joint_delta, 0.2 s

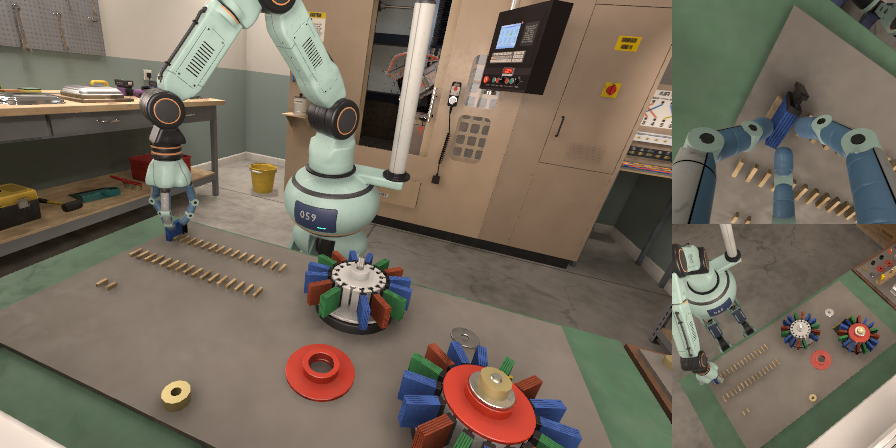R joints 27 30 107 7 36 -122, 405 -215 857, -1 1 -100, 0 100 1, 24, tips 0 -20 147, 17 10 147, -18 10 147. Torso joints 253. Base. Camera 971 350 1208, -88 -26 -40, -33 94 11

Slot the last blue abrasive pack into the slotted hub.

R500506500502492499490t500506500i495497500m505498500 B500500500
